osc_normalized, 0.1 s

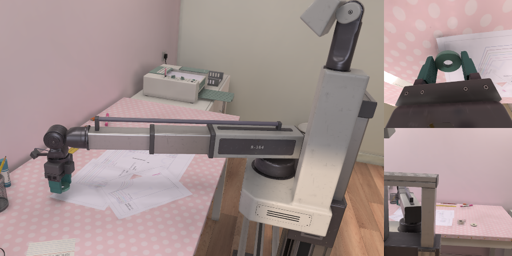R 763 266 50, 0 0 -100, 7 -100 0, 53. Camera 144 1109 724, 18 -90 -40, -97 -23 8

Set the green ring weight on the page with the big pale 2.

[-0.061, -0.135, 0.000, 0.000, 0.000, 0.000, 0.06]
